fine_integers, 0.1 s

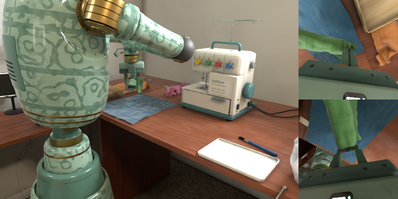R 335 26 118, 1 -1 -100, 83 -55 2, 39. L 440 174 122, -1 0 -100, 55 84 0, 3. Base. Camera -281 -890 416, 59 75 -31, 79 -62 0
33539,2615,11778,27553,14828,147,3910,44021,17392,12168,-8969,-30014,23,328,0,0,0

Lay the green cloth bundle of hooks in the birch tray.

33545,2563,11792,27563,14832,162,3535,44022,17347,12176,-8960,-30015,12,456,186,14,171
